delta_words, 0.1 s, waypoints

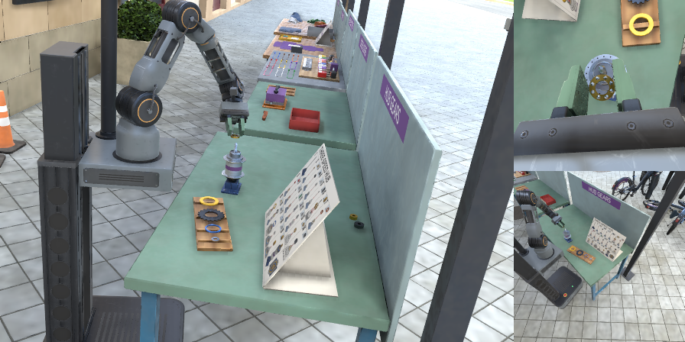R -11 557 1733, 18 61 -77, -97 0 -24, 31. Base. Camera 1617, 4 37 93, 99 -11 0

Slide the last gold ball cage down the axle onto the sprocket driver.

R right 5 near 15 tipnear 1 close 5 B500500500
